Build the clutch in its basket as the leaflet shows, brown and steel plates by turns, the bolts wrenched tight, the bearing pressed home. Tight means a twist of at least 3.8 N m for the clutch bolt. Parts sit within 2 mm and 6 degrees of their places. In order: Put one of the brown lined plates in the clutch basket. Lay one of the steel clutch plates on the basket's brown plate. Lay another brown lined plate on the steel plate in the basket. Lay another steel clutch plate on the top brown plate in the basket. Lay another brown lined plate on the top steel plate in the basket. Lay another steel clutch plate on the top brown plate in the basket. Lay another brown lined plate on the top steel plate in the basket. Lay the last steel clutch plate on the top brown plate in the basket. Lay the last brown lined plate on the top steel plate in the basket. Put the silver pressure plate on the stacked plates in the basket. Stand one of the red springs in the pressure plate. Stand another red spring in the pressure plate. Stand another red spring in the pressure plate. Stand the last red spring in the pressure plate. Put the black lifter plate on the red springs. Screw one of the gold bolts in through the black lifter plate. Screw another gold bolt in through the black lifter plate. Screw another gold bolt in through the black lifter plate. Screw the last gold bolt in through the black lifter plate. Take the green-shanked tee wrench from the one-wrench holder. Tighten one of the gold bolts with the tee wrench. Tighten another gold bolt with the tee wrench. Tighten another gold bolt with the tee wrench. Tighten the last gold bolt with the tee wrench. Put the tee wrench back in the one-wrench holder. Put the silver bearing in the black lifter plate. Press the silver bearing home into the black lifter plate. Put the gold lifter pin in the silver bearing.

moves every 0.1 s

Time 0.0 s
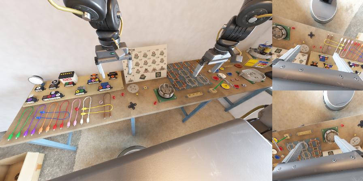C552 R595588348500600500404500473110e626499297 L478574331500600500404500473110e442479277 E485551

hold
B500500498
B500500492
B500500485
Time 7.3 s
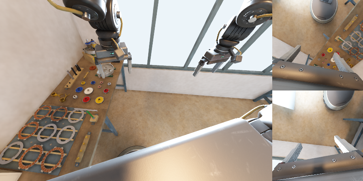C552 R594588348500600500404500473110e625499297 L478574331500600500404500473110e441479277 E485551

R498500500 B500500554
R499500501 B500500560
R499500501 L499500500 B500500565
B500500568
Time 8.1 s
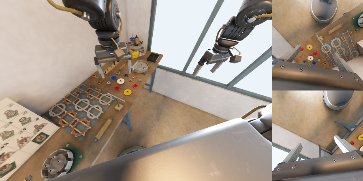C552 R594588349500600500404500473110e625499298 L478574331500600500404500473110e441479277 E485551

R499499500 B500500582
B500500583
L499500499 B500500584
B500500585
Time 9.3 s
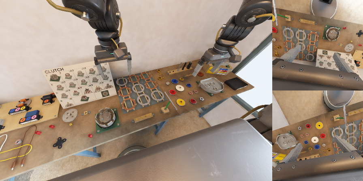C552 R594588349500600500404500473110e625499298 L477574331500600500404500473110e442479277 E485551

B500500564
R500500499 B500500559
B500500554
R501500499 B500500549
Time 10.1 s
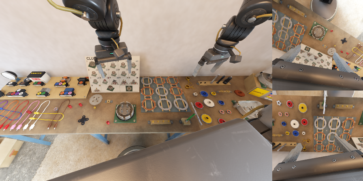C552 R594588349500600500404500473110e625499298 L478574331500600500404500473110e442479277 E485551

R501500499 B500500520
B500500513
R501500499 B500500506
hold
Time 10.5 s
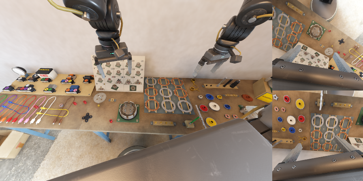C552 R595588348500600500404500473110e626499297 L478574331500600500404500473110e442479277 E485551

hold
hold
R500500500
R502500499500499501500
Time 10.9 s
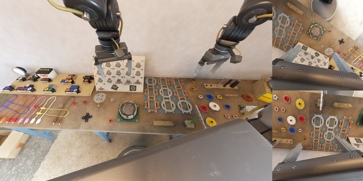C552 R595588348500600500404500473110e626499297 L478574331500600500404500473110e442479277 E485551

R504500497500498502500
R507501496500497502500
R509502495500496503500e509504490
R510503494501496504500e512506487
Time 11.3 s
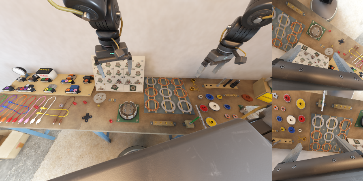C552 R597588347496600500405496469110e629501294 L478574331500600500404500473110e442479277 E485551

R511504493501495505500e515509486
R511506492501493506500e516511485
R510508492501491507500e517514485
R509511491501490508500e518518484
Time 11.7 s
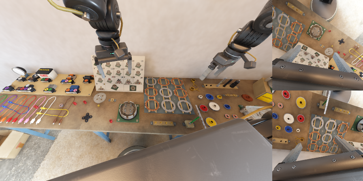C552 R602591344487599501409489460110e636506288 L478574331500600500404500473110e442479277 E485551

R508513490502488510500e519521483
R505515489503487511500
R501516490504485511500
R497518491505483512500
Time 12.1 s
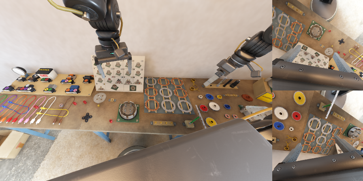C552 R604597340471596501422477442110e644517281 L478574331500600500404500473110e442479277 E485551

R492519494507481512500
R488520497509479513500e514536493 L499500500
R484519500511477513500e512540498
R481517503514475512500e509540501
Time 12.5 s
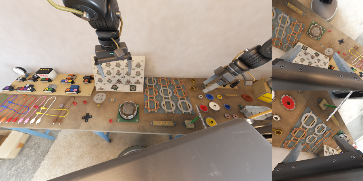C552 R599606338453588501449474418110e650532278 L478574331500600500404500473110e442479277 E485551

R478516507517473511500e506538505
R474514510519471510500e502537511
R472511513521470510500e499534515
R468509515524468509500e496532519
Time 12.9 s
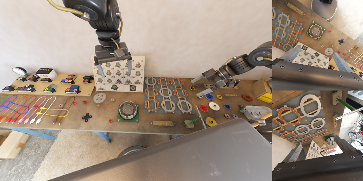C552 R589612342439579501491494401110e652548282 L478574331500600500404500473110e442479277 E485551

R465505517526468508500e493529522
R463503517526468508500e490524526 Le501500500
R461501517527467507500e488517529 L500500500
R459497519530465506500e485513535
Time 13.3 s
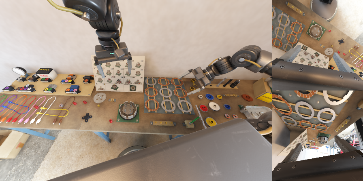C552 R573614349430572498535532412110e647558293 L478574331500600500404500473110e442479277 E485551

R458495517530464504500e481508536
R460495513529465502500e480503536
R461496510528466501500e479497535
R465498506526466499500e477492533
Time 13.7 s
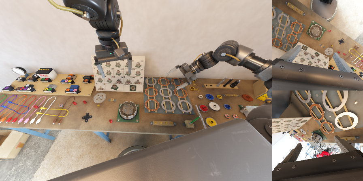C552 R556612355430571491568562462110e639560308 L478574331500600500404500473110e442479277 E485551

R469500503525465497500e475485532
R474502500524466494500e475480529
R480504498522467492500e476477527
R487505497519468491500e476476524
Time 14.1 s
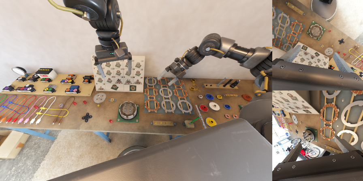C552 R545613356442580485577560523110e628552321 L478574331500600500404500473110e442479277 E485551

R494504498518469490500e477474520
R499502500517470489500e477471517
R504501501515472489500e478469513
R508498503514474489500e480468509
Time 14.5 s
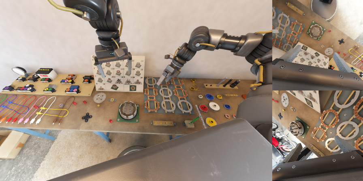C552 R544614356463592485564537568110e618540328 L478574331500600500404500473110e442479277 E485551

R511496505512476489500e481470507
R513495506511478488500e482472505
R515494507510480489500e483474503
R515493506508483490500e487476500
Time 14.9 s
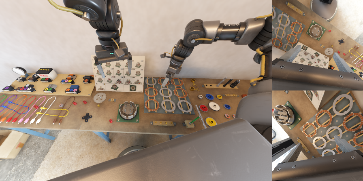C552 R550612358483598492541515590110e611528330 L478574331500600500404500473110e442479277 E485551

R514492506506486491500e489478499
R513492505505488492500e489481499
R511493505504490493500e491484499
R509494504503492494500e493488499
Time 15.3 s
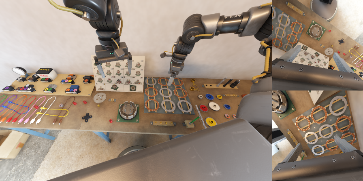C552 R555609361496600498524503597110e607520330 L478574331500600500404500473110e442479277 E485551

R507496503502495496500e495491499
R504497502501497497500
hold
hold
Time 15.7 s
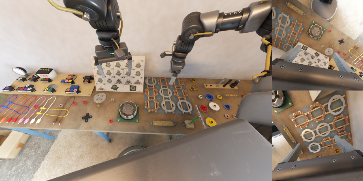C552 R557608362500600500519500598110e605517329 L478574331500600500404500473110e442479277 E485551

R495508497500499500460 L491504495500498500500
R489518495500498500460 L481510490500495500500
R479532492500497500460 L467517484500492500500
R472542490500495500460e484531520 L456522479500489500500e458502500
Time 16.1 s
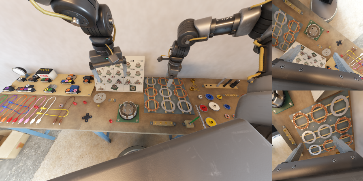C552 R552616360500600500516500599090e601521333 L470578327500600500406500467110e435478277 E485551

R467548488500494500460 L450525476500487500500e446508503
R468550488501495501460 L449526476500487500500e440515504
R468549488501495501465 L449526476500487500500e438520504
R471546488500495501500 L450526475500488500500e437525502
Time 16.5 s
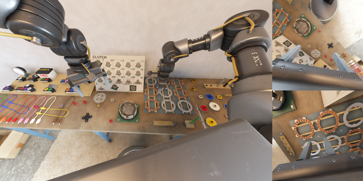C552 R539637354500600500508500600032e590535342 L449589317500600500414500449110e410484278 E485551

R477535491500496500500 L451526475500488500500e438530499
R485524494500497500500 L451526475499487500500e439535494
R493511497 L450525475499487501500e443535489
R498503499 L451525475500487501500e445537483
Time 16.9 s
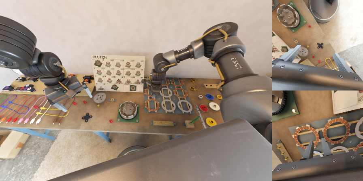C552 R532648352500600500503500600026e582543345 L428600306501600500425500434110e384498275 E485551

R500499500 L451525474500487501500e444543478
L451525475500488500500e450540472
L451525476500488500500e456536467
L453525477500488501500e461537465
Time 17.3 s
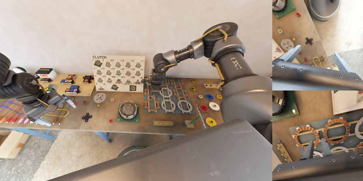C552 R532648352500600500504500600026e582543346 L406611295501600500438501421110e361515263 E485551

L464519482500490501500
L477512488500494500500
R502500500 L490505495
L498501499499499501500
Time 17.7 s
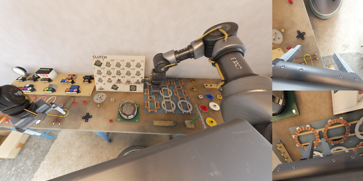C552 R532648352500600500504500600026e582543346 L395617290501600500447501415110e353524253 E485551

hold
hold
R499508499
R499516499
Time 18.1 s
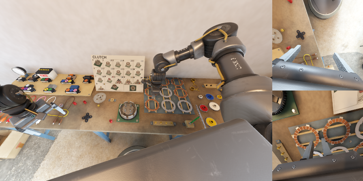C552 R532649352500600500504500600026e582544346 L395617290500600500447500415110e353524253 E485551

R499522499e499521502 L500500499
R499524500e502527501 Le499500499
R501521500 L501500501
R501516500501500500481
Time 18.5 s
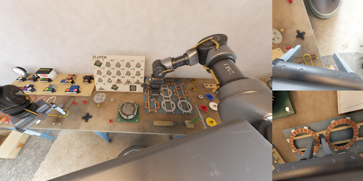C552 R532658351500600500504500600026e581554346 L395617290500600500447500415110e353524253 E485551

R500509499 L500500500
hold
hold
R500498500
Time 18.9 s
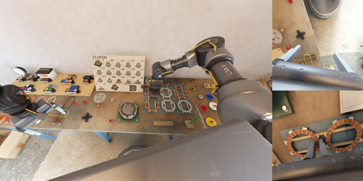C552 R532661351500600501504499600013e581555346 L395617290500600500447500415110e353524254 E485551

R500489500
R499477500
R495464498500502500500
R488456495499504500500
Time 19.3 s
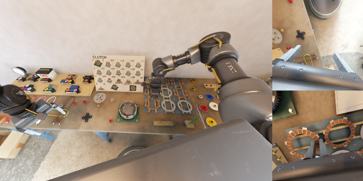C552 R531652351500600501505499600013e582549346 L395617290500600500447500415110e353524253 E485551

R476457491499506500500
R465464486500509500500
R454476482500512500500e458485504
R446488479500515500500e448493504
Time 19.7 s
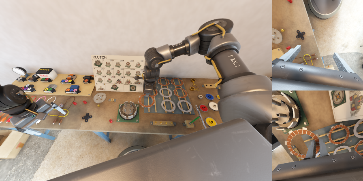C552 R517637346500600501518499598013e572540347 L395617290500600500447500415110e353524254 E485551

R442497477500516500500e442500502
R444502477500515500500e443505499
R456502482500512500500
R470501488500508501500
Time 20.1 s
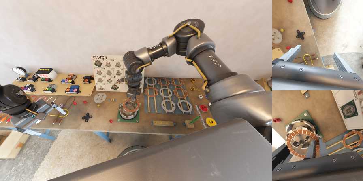C552 R495636337500600501538499592013e549541347 L395617290500600500447500415110e353524254 E485551

R486501494500504501500
hold
hold
hold
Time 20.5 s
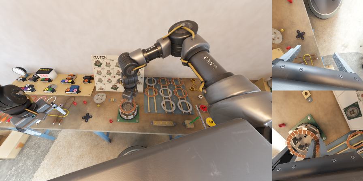C552 R491637335500600501542499591013e545542346 L395617290500600500447500415110e353524254 E485551

R500500499
R500501498499501500500
R500502499 L500500499
R500504500
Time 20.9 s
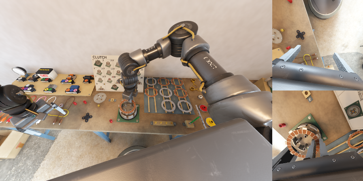C552 R491637335500600500542500591013e545542346 L395617290500600500447500415110e353524254 E485551

R500509500
R500514500
R501516500 L500500501
R501515500
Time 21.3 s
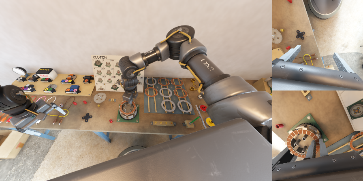C552 R491642335500600500542500591013e544546347 L395618290500600500447500415110e353524254 E485551

R501510500
hold
hold
hold
hold
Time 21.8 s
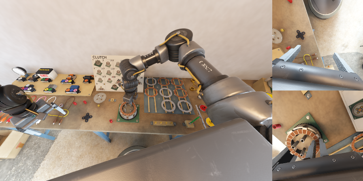C552 R491645335500600500542500591013e544548347 L395618290500600500447500415110e353524254 E485551

R500500500
R500501500500500500510
R500501500500500500505
hold
R498501497500500500500
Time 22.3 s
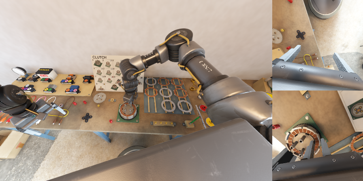C552 R491645335500600500542500591018e544548346 L395618290500600500447499415110e353524253 E485551

L500499498
hold
R499498499 L500500500
R499490499
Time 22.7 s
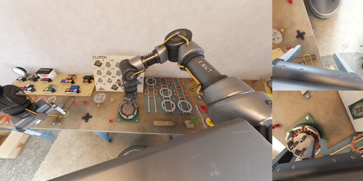C552 R491645335500600500542500591018e544548346 L395617290500600500447500415110e353524253 E485551

R499479499
R502466499
R506459500500499500508
R520463503500497500500
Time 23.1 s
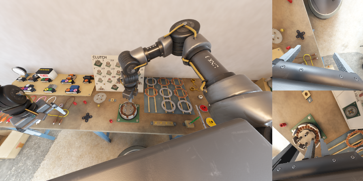C552 R492632335500600501542499591018e547539346 L395617290500600500447500415110e353524254 E485551

R534476507499495500500e535477499
R547494510499493500500
R553511511500492500500
R555521512500491500500
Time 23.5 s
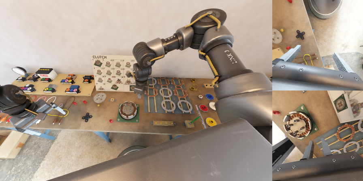C552 R510628339499600501533500594026e565534346 L395617290500600500447500415110e353524253 E485551

R555523512500491500500
R554523511500492499500
R555523511500492499500 L500500500
R554522511500492500500e548512487
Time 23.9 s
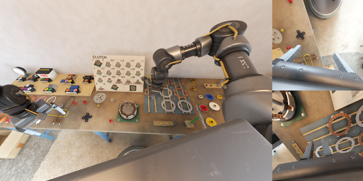C552 R533638344500600500520500598026e588542344 L395617290500600500447500415110e353524253 E485551

R555523511500491500500
R554523512500491500500
R552522511500492500500
R540516508501494500500
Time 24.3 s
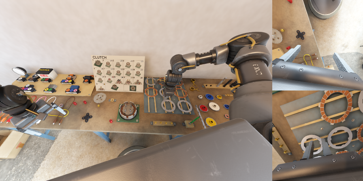C552 R556649349499600500508500600026e607548336 L395618290500600500447500415110e353524254 E485551

R527511505501496500500
R512505502
R503501501500499499500
hold
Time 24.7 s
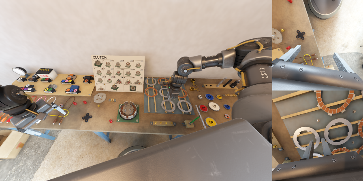C552 R564652350500600500504500600026e613550333 L395618290500600500447500415110e353524254 E485551

hold
hold
hold
R499506499500498500500
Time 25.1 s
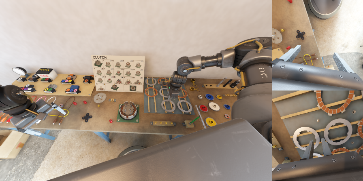C552 R564652350500600500504500600026e613550333 L395618290500600500447500415110e353524254 E485551

R499512499500496500500
R498516499500496500500
R499517500
R499515500500499500500
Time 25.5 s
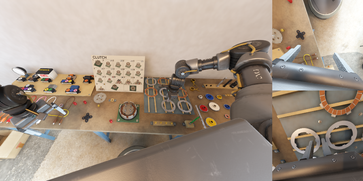C552 R563658350500600500499500600026e611554334 L395618290500600500447500415110e353524254 E485551

R500512500500499500481
R500506500
hold
L500500499
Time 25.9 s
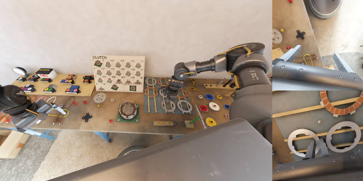C552 R563661350500600500498500600016e610556335 L395618290500600500447500415110e353524254 E485551

R500499499
R499490499
R497478498500503500500
R486468494500511500500 L500500500
